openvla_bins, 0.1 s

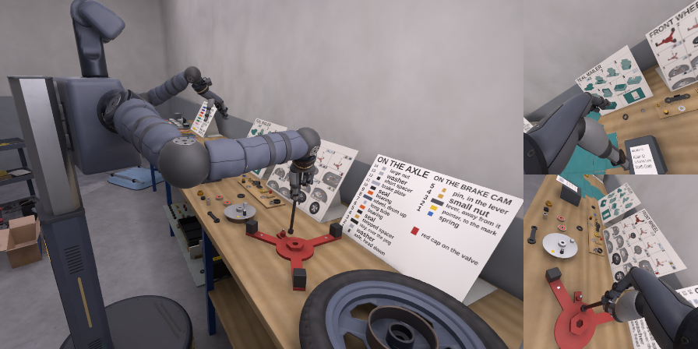R 103 65 863, -1 94 35, 10 -35 93, 0, tips 15 39 124, 23 47 125, 6 54 126, -10 43 56, -22 42 51. L -219 -272 1357, -2 94 34, -75 21 -63, 96, tips 15 12 123, 21 -106 124, 4 -106 125, -13 -107 122, -28 -104 102. Base. Camera 523, 2 -94 -34

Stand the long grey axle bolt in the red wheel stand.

128 132 121 127 127 127 1 128 128 128 128 128 128 128 128 128 128 128 128 128 128 128 128 128 128 128 128 128 255 128 128 128 128 128 128 128 128 128 128 128 128 128 128 128 128 128 128
